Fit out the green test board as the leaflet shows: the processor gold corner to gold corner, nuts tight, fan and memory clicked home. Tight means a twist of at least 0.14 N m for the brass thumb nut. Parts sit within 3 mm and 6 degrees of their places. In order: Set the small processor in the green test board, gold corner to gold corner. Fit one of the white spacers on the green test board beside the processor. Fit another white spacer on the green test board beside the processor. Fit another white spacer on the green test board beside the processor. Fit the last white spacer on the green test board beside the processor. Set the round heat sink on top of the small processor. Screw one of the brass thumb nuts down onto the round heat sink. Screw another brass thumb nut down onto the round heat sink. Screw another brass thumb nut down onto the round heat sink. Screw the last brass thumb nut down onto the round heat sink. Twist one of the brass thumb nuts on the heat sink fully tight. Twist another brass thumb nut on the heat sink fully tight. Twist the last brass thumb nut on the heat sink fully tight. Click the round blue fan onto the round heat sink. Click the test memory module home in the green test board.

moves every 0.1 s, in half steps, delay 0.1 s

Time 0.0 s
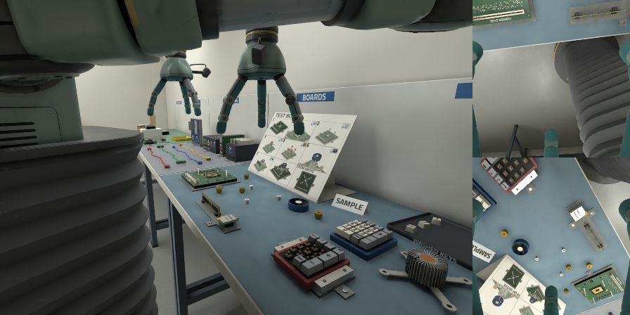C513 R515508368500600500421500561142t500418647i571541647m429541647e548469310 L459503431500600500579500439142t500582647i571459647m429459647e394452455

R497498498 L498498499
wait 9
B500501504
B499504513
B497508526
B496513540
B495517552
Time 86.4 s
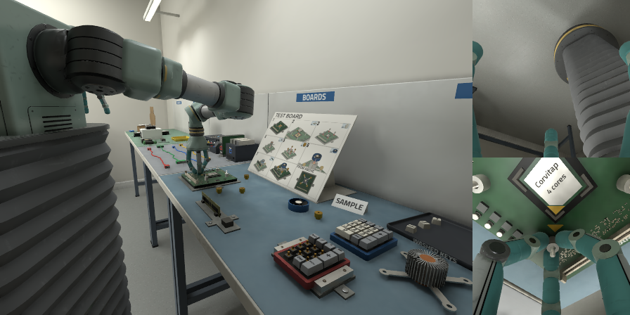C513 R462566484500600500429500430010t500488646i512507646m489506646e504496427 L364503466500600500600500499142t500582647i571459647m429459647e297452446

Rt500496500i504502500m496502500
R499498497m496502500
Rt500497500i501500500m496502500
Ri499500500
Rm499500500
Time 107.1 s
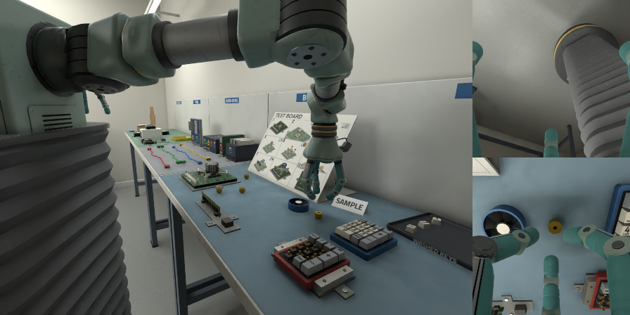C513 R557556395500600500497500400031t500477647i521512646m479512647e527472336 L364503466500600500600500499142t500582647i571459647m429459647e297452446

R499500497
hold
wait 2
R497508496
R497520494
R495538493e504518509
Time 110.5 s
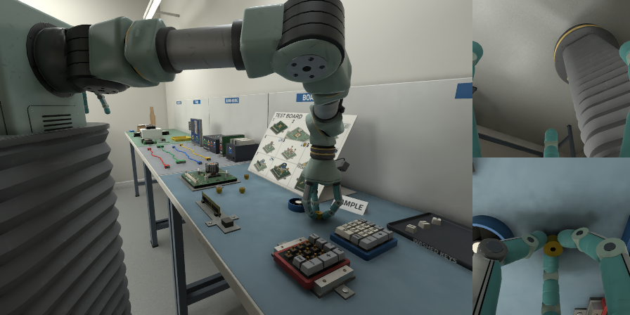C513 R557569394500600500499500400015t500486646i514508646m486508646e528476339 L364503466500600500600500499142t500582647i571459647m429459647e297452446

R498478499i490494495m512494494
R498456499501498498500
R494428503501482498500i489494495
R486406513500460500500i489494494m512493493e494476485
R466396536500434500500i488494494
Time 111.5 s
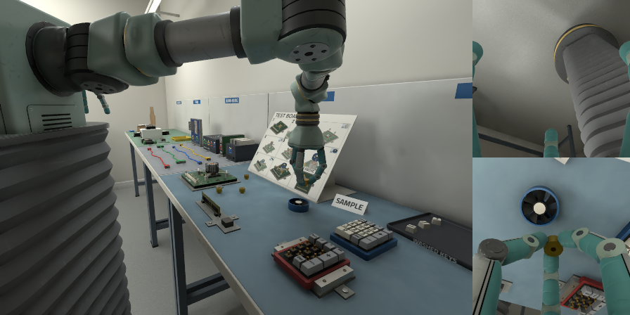C513 R547548406501600500550500414015t500486646i514508646m486508646e528470341 L364503466500600500600500499142t500582647i571459647m429459647e297452446

R398494622500396500500e519534606
R398496622500394500500
R398496622502394501500
R397496624502394501500
R397496624502396501500
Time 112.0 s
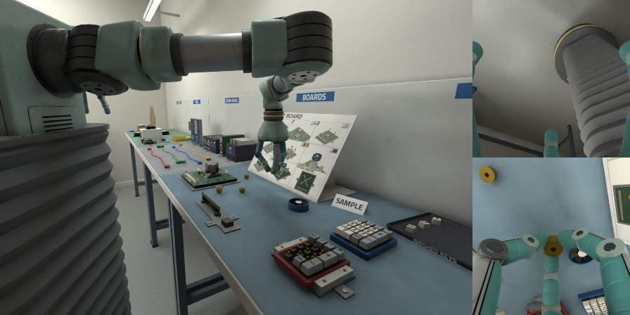C513 R529547430501600500594500465015t500487646i514508646m486508646e531475360 L364503466500600500600500499142t500582647i571459647m429459647e297452446

R397496624500396500500
R397496624500396500500
R397496624500396500500
R398500622500396500500e459528644
R401502617503398499500
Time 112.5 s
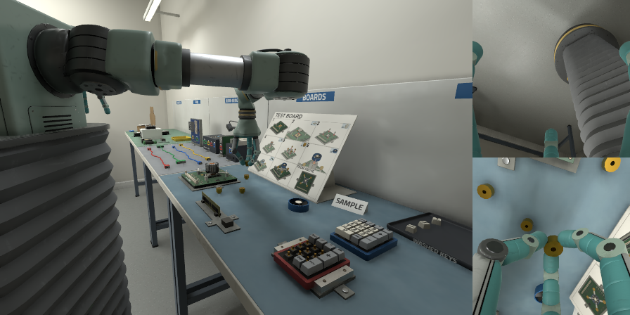C513 R510547453499600500594500533015t500487646i514508646m486508646e529484385 L364503466500600500600500499142t500582647i571459647m429459647e297452446

R414510601503410499500
R429518582503424499500
R450526557501442498500
R467528534500458500500
R483524518500472500500
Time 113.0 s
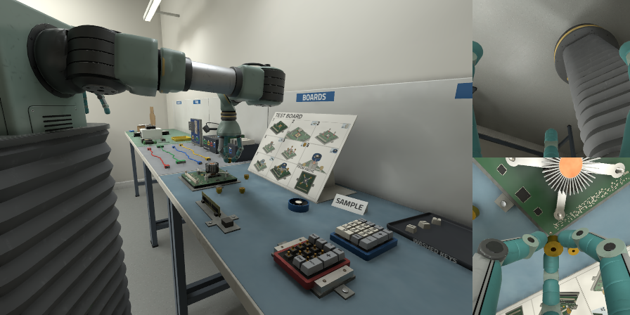C513 R494550472499600501562500579015t500487646i514508646m486508646e521487406 L364503466500600500600500499142t500582647i571459647m429459647e297452446

R492514507
hold
R497500498
hold
hold
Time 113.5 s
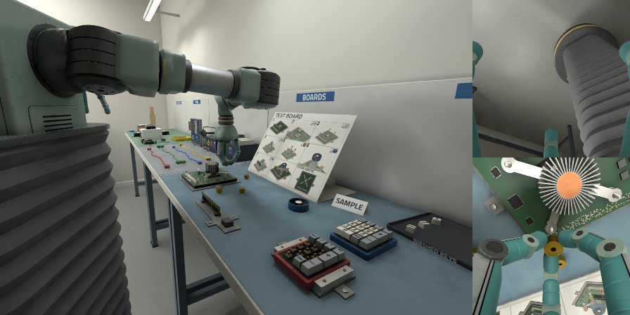C513 R492554475499600500551500586015t500487646i514508646m486508646e519489409 L364503466500600500600500499142t500582647i571459647m429459647e297452446

R497500496
R497502496
R496506495
R497508496
R497508496
R497508496
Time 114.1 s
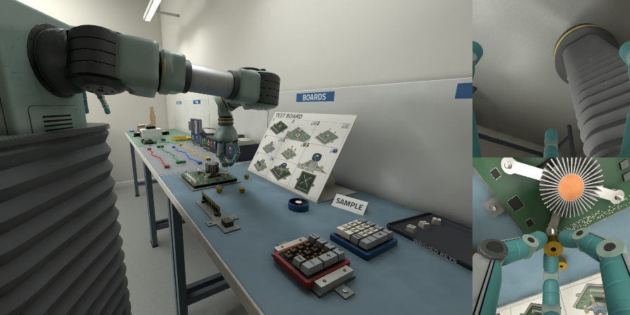C513 R492555474499600500552500586015t500487646i514508646m486508646e519489409 L364503466500600500600500499142t500582647i571459647m429459647e297452446

R497510498
R497510498
R498510499
R499510497
R499510497
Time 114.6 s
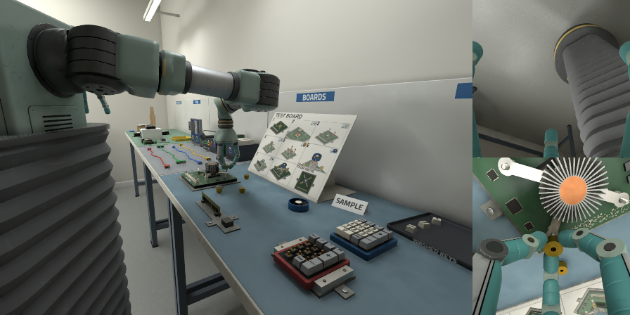C513 R492557474499600500552500586015t500487646i514508646m486508646e519490409 L364503466500600500600500499142t500582647i571459647m429459647e297452446

R499510497
R498508499
R497506498
R497504498
hold
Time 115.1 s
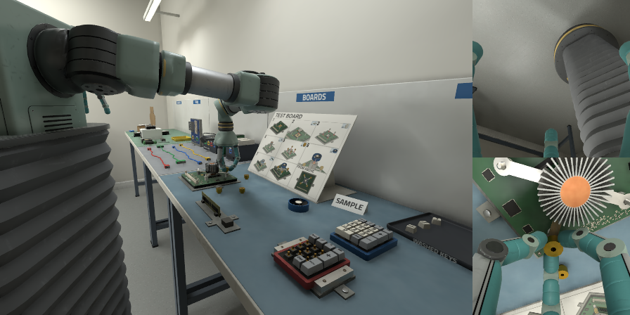C513 R492560474499600500552500586015t500487646i514508646m486508646e519491409 L364503466500600500600500499142t500582647i571459647m429459647e297452446

R497500498
hold
hold
R499498497504498509500t500508496i488494494
R501500498507498520500
R504500497509500530500i490494495m512494494
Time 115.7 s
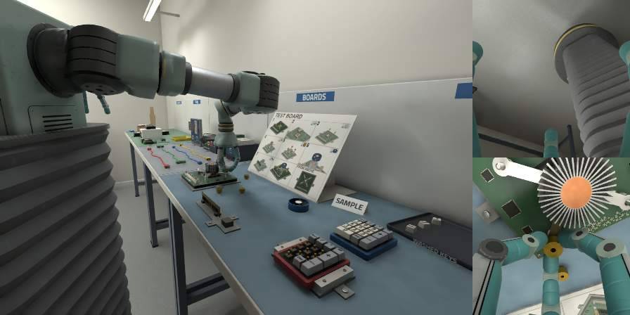C513 R492560474498600501551500586015t500487646i514509646m486508646e519492409 L364503466500600500600500499142t500582647i571459647m429459647e297452446

R505500498508500534500
R504500500510500535500t500508497i490495495
R504500500511500534500
R502500501509500525500i489495494m510495495
Rm510496496
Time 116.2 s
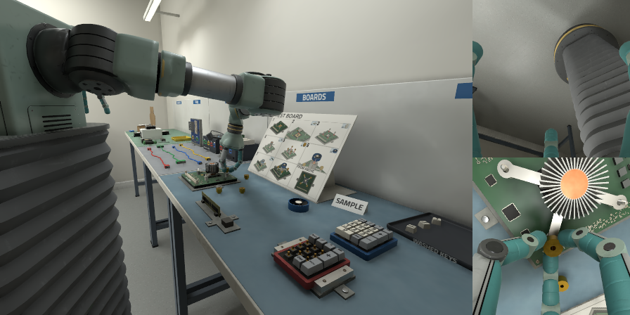C513 R492560474477597507550506586015t500486647i515508646m487507645e521493403 L364503466500600500600500499142t500582647i571459647m429459647e297452446

hold
hold
hold
hold
R497498501488546505500
R497498501475594509500
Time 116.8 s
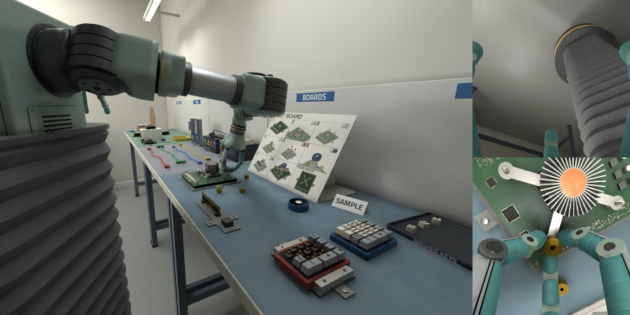C513 R493560475473596508550507586015t500485647i515508646m487507645e522494401 L364503466500600500600500499142t500582647i571459647m429459647e297452446

R497498501462634511500t500509495m509497497
R497500501456652512500
R497498501454660513500
R498498499454662513500
R498498499453664515500
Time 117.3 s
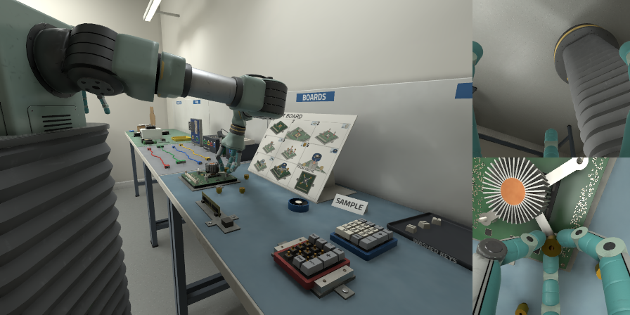C513 R492560475473596507595526516015t500485647i515507645m487507645e522495401 L364503466500600500600500499142t500582647i571459647m429459647e297452446

R499498497454662513500t500510495i490498496m509496497
R499498497454662513500
R499498497454662513500m509494495
R499500497453662515500
R497500496453662515500
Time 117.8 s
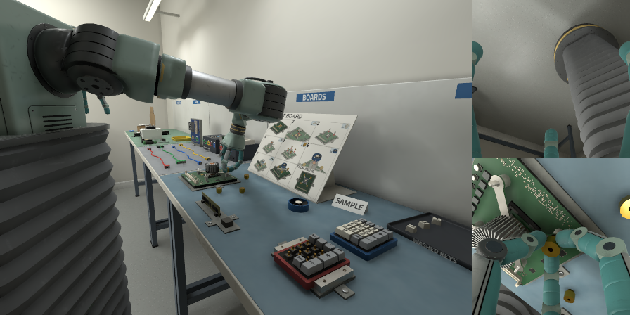C513 R493560475472596508555522419015t500485646i514506644m486508646e521497401 L364503466500600500600500499142t500582647i571459647m429459647e297452446

R497498496453662515500
R496498495451662514500i491500498m510492495
R496498495451662514500
R496498495453660515500m511491493
R494498494453660515500
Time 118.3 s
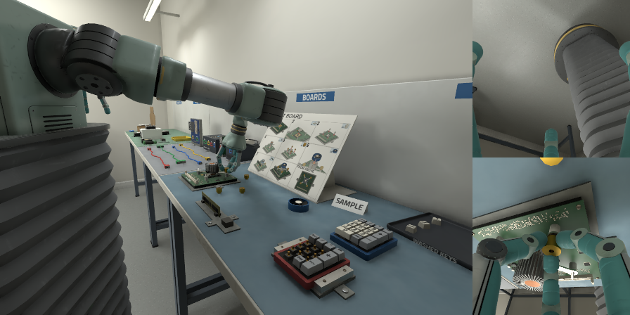C513 R493560475472596508454494411015t500486646i513507645m485509647e521499401 L364503466500600500600500499142t500582647i571459647m429459647e297452446

R493498496453660515500
R493498496453662515500
R492498498453662515500
R492498498453662515500t500507497i490498495
R492498498453660515500
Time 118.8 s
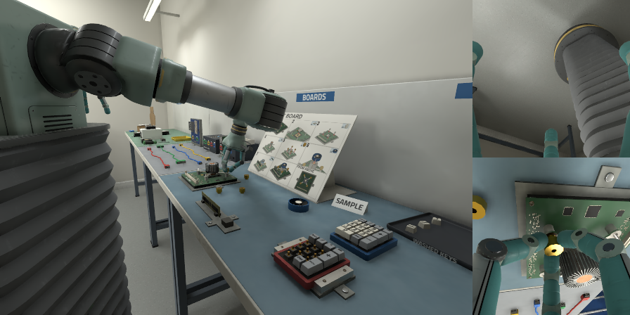C513 R493560475472596508404472500015t500487645i514508646m485509647e521502400 L364503466500600500600500499142t500582647i571459647m429459647e297452446

R494498499453660515500
R493498501453660515500
R495498502453662515500
R495498502456658514500t500507498i488499495e484534507
R495500502461636513500
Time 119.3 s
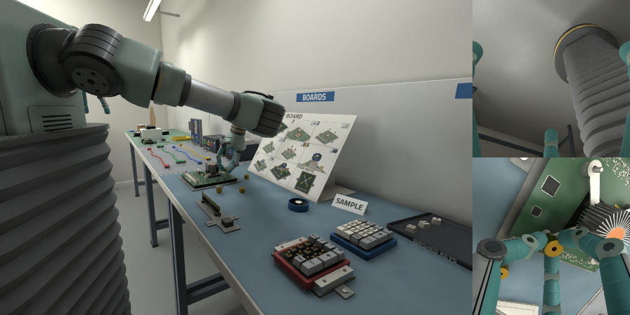C513 R493560474472596508458480589015t500486646i515508646m486509646e520506400 L364503466500600500600500499142t500582647i571459647m429459647e297452446

R497500501469608510500m509491495
R497500501475586509500e484530507
R497500501478574506500e468558512
R497500501481562505500e457574515
R498500499488544505500
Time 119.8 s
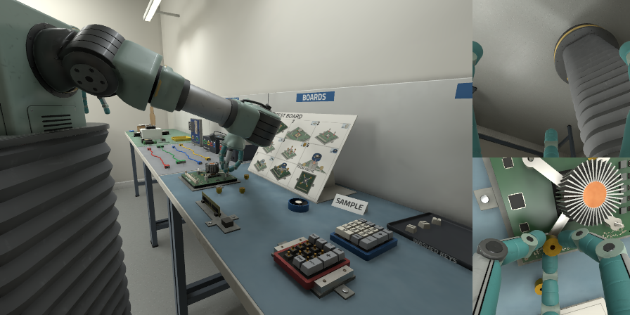C513 R493560475472596508524499597016t500485647i514509646m486506645e517511400 L364503466500600500600500499142t500582647i571459647m429459647e297452446

Rt500510495i490498495m509495496
hold
hold
Ri490496495m508495497
hold
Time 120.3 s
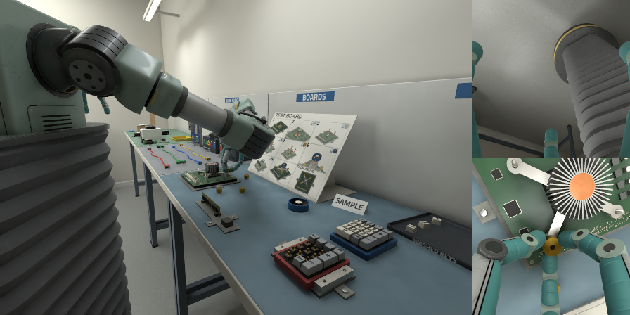C513 R493560475472596508538503592015t500485647i514509646m486506645e513519401 L364503466500600500600500499142t500582647i571459647m429459647e297452446

Rt500506497i494497497m505497498
R497498501t500501500i499500500m501499500
R497496501505482498500t500499500i501501500m499501500
R497496498517438494500t500498500i502502500m498501500
R497496498531394490500t500497500i503502500m497502500
R498496499541360488500
R497496498546346487500t500498500i500501500e513472501
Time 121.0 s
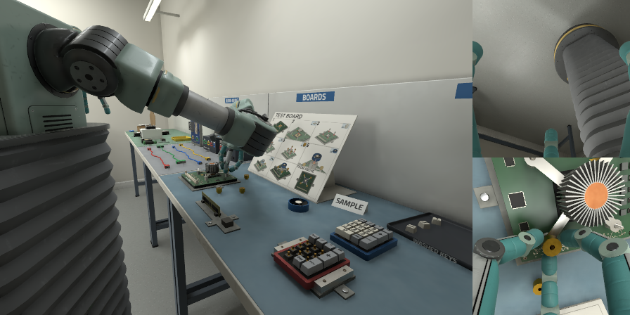C513 R493560475472596508508494599022t500481647i517511646m483507645e514517401 L364503466500600500600500499142t500582647i571459647m429459647e297452446

R499496497548342488500
R496498495548340488500i501499500m502499500
R497496498546340487500
R498496499547340485500t500498499i502499500m501501500
R498496499547340485500m499502501
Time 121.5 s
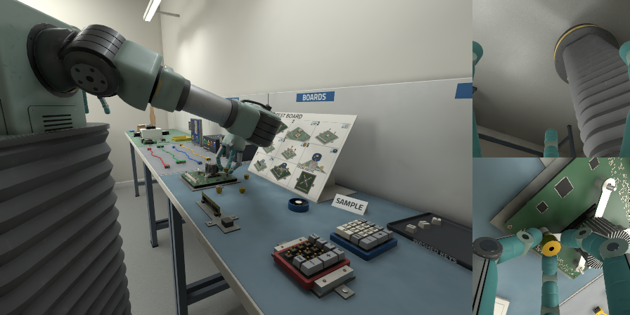C513 R492560475471595508420472553022t500480647i516511646m483507645e517511400 L364503466500600500600500499142t500582647i571459647m429459647e297452446

R499496497549338486500t500499500
R499496497548338488500i501500501m499502501
R499496497548338488500
R499496497546340487500m499501500
R498496499549340486500
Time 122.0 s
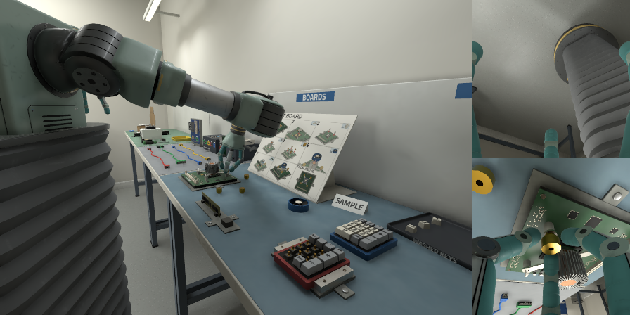C513 R492560475471595508417479448026t500478647i518510647m483510646e519506400 L364503466500600500600500499142t500582647i571459647m429459647e297452446

R497498496547340485500
R497498498549338486500m499502501e501490507
R497496498547338485500
R497496496546338487500
R499496497546338487500
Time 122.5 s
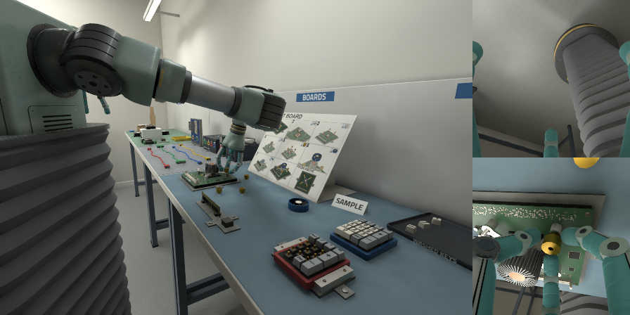C513 R492560475472596507504509401027t500479647i518510647m481511647e520502401 L364503466500600500600500499142t500582647i571459647m429459647e297452446

R499496497548338488500
R499498497548340488500
R499496497548340488500
R497496498549340486500
R497496498549338486500
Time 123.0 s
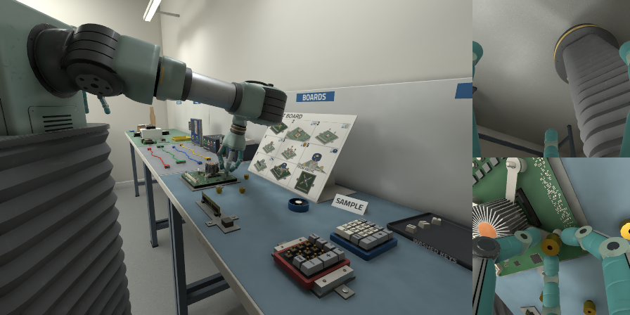C513 R493560475472596507587529460027t500479647i518510647m481511647e521499401 L364503466500600500600500499142t500582647i571459647m429459647e297452446

R497498498549338486500
R499498497546338487500
R499496497546340487500
R499496497542356487500
R499496497530400491500
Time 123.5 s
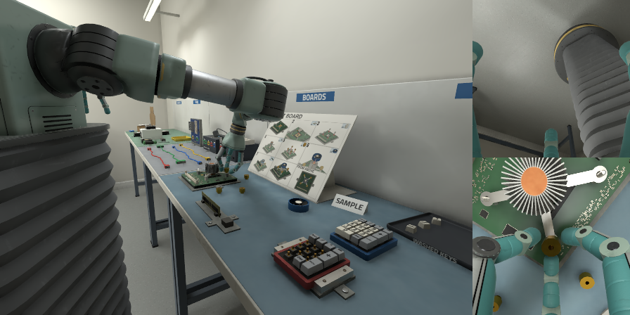C513 R493560475472596508576517563027t500479647i518510647m481511647e522496401 L364503466500600500600500499142t500582647i571459647m429459647e297452446

R497496498516444495500
hold
R498498499503492499500
hold
hold
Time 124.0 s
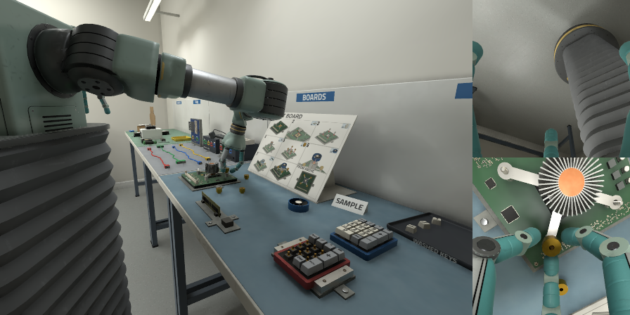C513 R492560475472596508550507586027t500479647i518510647m481511647e522496401 L364503466500600500600500499142t500582647i571459647m429459647e297452446

hold
Rt500506500i495497500m505497500
hold
Rt500506500i495497500m505497500
Rt500502499i495497499m501499499
Rt500504498i495498498m505497498
Rt500508496i492495495m509495495
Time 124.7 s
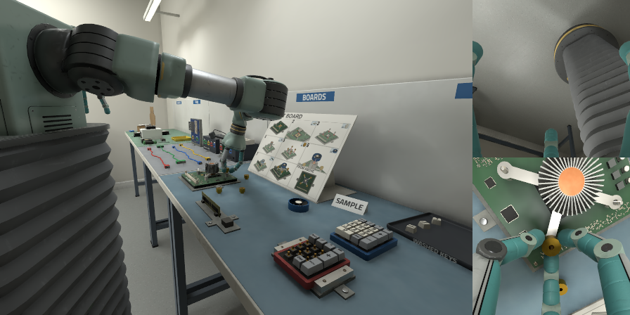C513 R493560475472596508550507586017t500483647i514508647m485509647e522496401 L364503466500600500600500499142t500582647i571459647m429459647e297452446

Ri492495495
hold
Ri492496496m508495496
hold
R499496497495518502500
R499496497484560505500
R499496497470606509500
R497496496459638512500
R497496496454652513500
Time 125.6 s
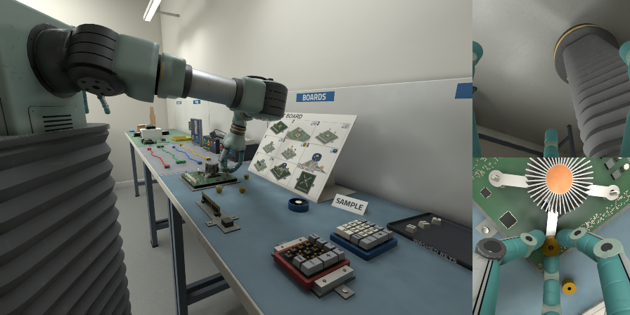C513 R493560475472596508568513572016t500484647i514507647m486509646e522496401 L364503466500600500600500499142t500582647i571459647m429459647e297452446

R497496496454658513500
R497496496454660513500
R497496496454662513500t500508497i490498496m507492496
R497496496453662515500t500509496i489498495m508491495
R497496496451662514500t500510495i488498495m509490494e491522509
